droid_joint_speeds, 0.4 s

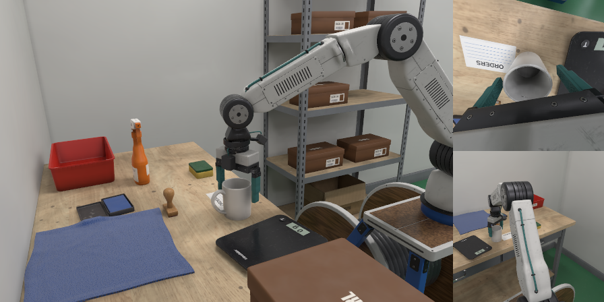R joints 106 33 85 0 62 -40, 51 -673 71, 0 0 -100, 91 41 0, 110. Camera 834 -1039 474, -87 38 -31, 41 91 -3

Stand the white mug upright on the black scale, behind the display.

[0.00, 0.02, 0.01, 0.00, -0.03, 0.00, 0.36]
